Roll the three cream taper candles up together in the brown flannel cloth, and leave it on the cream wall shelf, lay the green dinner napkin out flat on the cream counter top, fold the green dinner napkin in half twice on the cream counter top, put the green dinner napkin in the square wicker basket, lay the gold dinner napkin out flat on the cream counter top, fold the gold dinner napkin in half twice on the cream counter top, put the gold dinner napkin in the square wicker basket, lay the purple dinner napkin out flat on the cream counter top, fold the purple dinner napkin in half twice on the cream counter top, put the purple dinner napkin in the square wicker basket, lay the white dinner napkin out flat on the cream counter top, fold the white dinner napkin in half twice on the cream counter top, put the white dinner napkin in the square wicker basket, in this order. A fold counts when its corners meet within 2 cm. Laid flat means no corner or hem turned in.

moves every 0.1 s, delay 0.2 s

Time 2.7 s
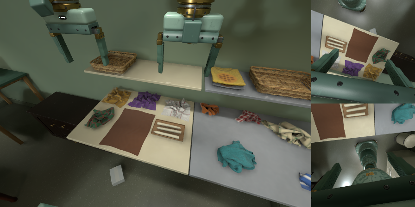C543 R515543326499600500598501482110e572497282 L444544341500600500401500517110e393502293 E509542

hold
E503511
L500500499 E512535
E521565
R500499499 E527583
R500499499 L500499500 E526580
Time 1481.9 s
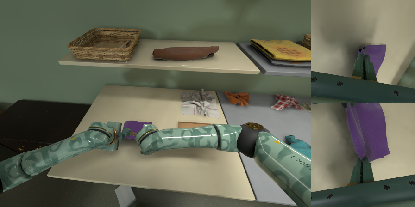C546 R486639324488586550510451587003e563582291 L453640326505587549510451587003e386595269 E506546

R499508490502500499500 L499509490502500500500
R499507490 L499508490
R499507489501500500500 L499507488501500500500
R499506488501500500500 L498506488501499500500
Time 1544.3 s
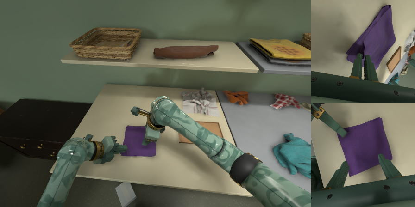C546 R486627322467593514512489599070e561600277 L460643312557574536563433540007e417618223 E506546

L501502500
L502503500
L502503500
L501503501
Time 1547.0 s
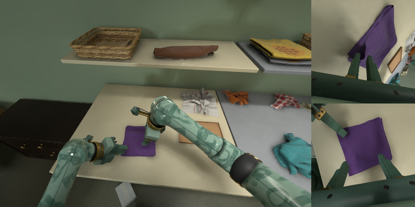C546 R486627321467593514512489599070e561600277 L460644312556574536563433540025e417618222 E506546

L496491498
L497494499
L499497499
hold
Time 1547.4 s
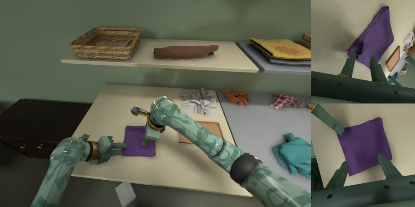C546 R486627322467593514512489599070e561600277 L458640311556574536563433540033e414617222 E506546

hold
L501502499501500499500
L501504499e507501495
L502506499501500498500
L503507498501500498500
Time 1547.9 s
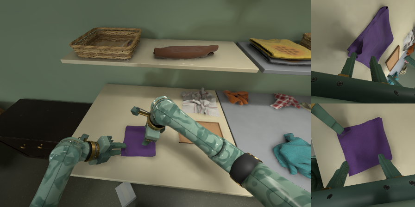C546 R486627321467593514512489599070e561600277 L458640310557574536562433540033e414616222 E506546

L503506499501500498500
L503505499501500498497
L503504500
L503503500501500499500
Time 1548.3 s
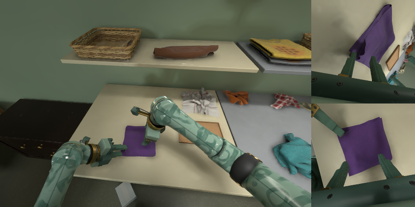C546 R486627322467593514512489599070e561600277 L459643310559572537561430539033e417617219 E506546

L503502500502500499500
L502502500501500499500
hold
hold
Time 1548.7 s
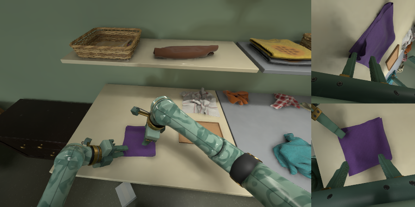C546 R486627321467593514512489599070e561600277 L460644310560570538559428537030e418617218 E506546

R500500500
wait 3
L501500500
L502500501
L502500502
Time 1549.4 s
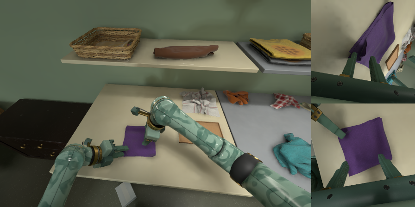C546 R486627322467593514512489599070e561600277 L461645310561570538559428537030e418617218 E506546

L503500502
L503500502
L503500503
L503500502
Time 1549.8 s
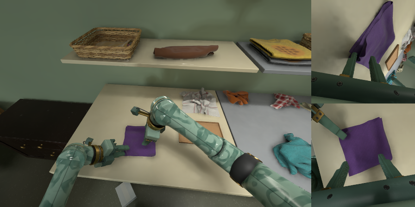C546 R486627322467593514512489599070e561600277 L462645311561570538559428537030e419617219 E506546

L502500501
hold
L501500500
hold
hold
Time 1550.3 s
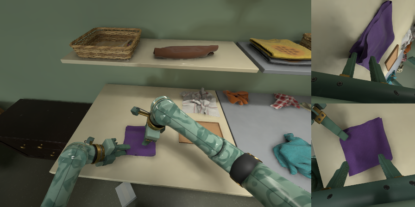C546 R486627322467593514512489599070e561600277 L463645312561570538559428538030e419617220 E506546

L500500499
L499500499
L497500498
L496500497
L496500497e501499496
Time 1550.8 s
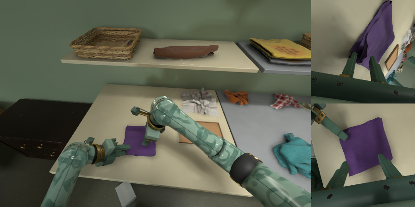C546 R486627322467593514512489599070e561600277 L462645311561570538559428537030e419617220 E506546

L497500498
L498500498
L498500498
L499499499499500501500
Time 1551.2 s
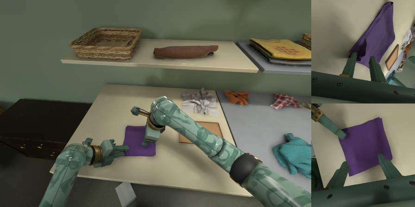C546 R486627322467593514512489599070e561600277 L461645310561570538559428537030e419617219 E506546

L500498500499500502500
L500498500498500503500
L500498500498500503500
hold
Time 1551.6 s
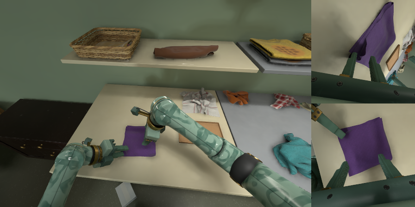C546 R486627322467593514512489599070e561600277 L461644310559571538560430538030e418617219 E506546

hold
hold
L501499500
L502500501
L503500501
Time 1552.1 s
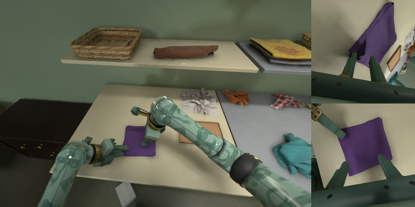C546 R486627322467593514512489599070e561600277 L460644310558573537562432539030e418617220 E506546

L503500501
L503500501
L502500501
hold
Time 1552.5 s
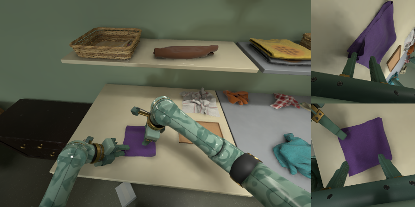C546 R486627322467593514512489599070e561600277 L462644311558573537562432539030e418617221 E506546

hold
L501500500
L501500501
L502500501
L503500501
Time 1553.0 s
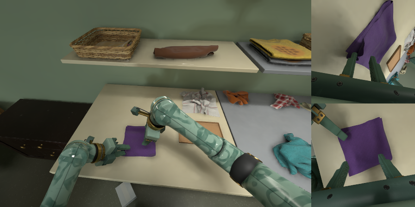C546 R486627322467593514512489599070e561600277 L462644311558573537562432539030e419618221 E506546

L503499501
L502499501
hold
L500500500
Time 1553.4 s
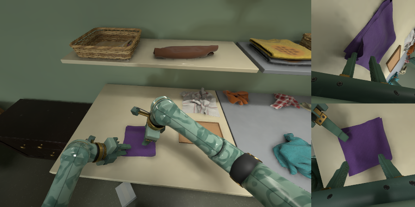C546 R486627322467593514512489599070e561600277 L463644312558573537562432539030e419618222 E506546

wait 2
R500500498500503501500
R501501495499506501500e500506493
R501502491499508502500
R501503488499510502500
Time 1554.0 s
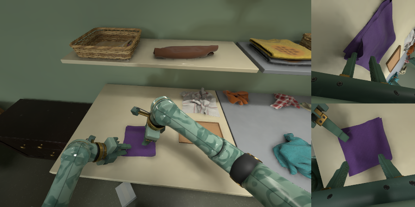C546 R486627321467593515513489599070e561600276 L463644312558573537562432539030e420618222 E506546

R502504484499511503500
R502505483500511503500
R501506482500512503500
R501506482499512503500
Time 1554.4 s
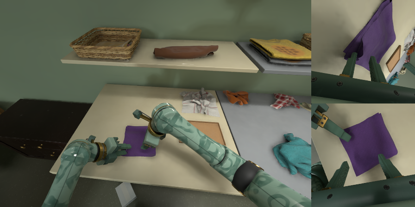C546 R486628316466592518528491596070e562604271 L463644312558573537562432539030e420618222 E506546

R500505482499511503500
R500505484499511503500
R498506485499512503500
R495506486500512503500
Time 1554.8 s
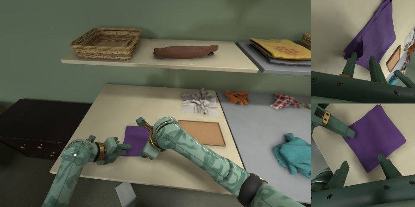C546 R486631309465591524544493589070e564609264 L463644312558573537562432539030e420618222 E506546

R492506486501511503500
R490507485501511503500
R488507486500512503500
R487506487500512503500
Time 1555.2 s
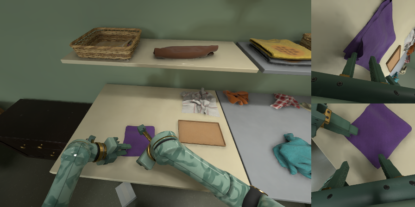C546 R484634303466589530559496580070e563613257 L463644312558573537562432539030e420618222 E506546

R489506489500511502500
R490505490501510502500
R492504493501509502500
R495502495500507502500e497501497
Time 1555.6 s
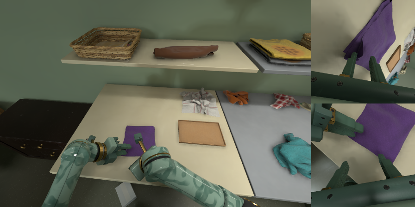C546 R479637297468588536573498569070e557617250 L463644312558573537562432539030e420618222 E506546

R498501498500504502500e501500502
R500500500
R500500500500500500500
hold
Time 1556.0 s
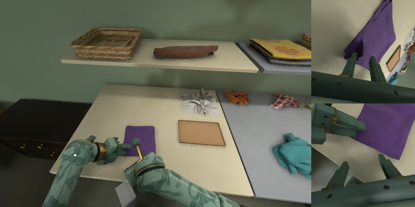C546 R477638295470587540580500561070e555617247 L463644312558573537562432539030e420618222 E506546

L500500500500500501497
L500500500499500502500
L499501500498500503494
L499501499497500505500
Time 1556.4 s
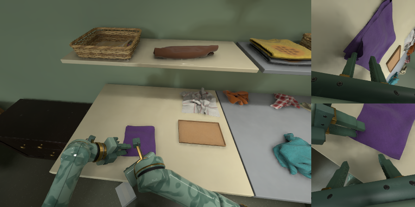C546 R477638295470587540580500560070e555617247 L463644312557573537562432539030e420618222 E506546

L499501499496500505497e502502508
L499501500497500504500
L500502500498500504497
L499501499498500503500
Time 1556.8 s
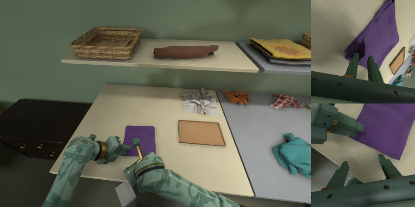C546 R477638295470587540580500561070e555617247 L463645312553578534566438542021e420618225 E506546

L499500499498500502497
L499500500
L499501500
L499501499
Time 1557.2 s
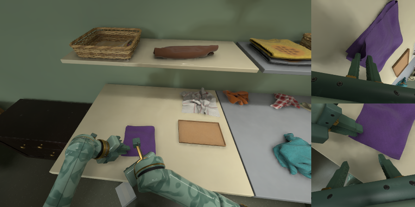C546 R477638295470587540580500561070e555617247 L463645312549581531569442544015e420619227 E506546

hold
hold
L500500499500500501497
hold
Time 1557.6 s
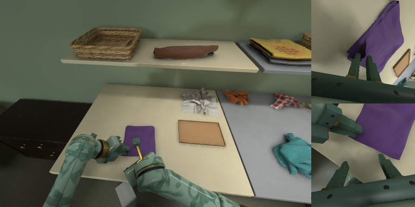C546 R477638295470587540580500561070e555617247 L462646311549582531569442544015e419619226 E506546

hold
hold
hold
L499500500500500500497
L499500500500500500495
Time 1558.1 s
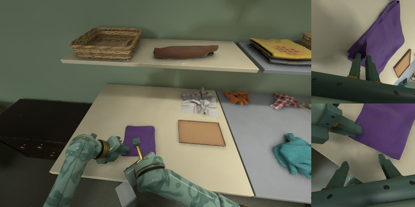C546 R477638295470587540580500561070e555617247 L462646311548582531569443544012e419619226 E506546

L499500499
L498500498
hold
L498499499
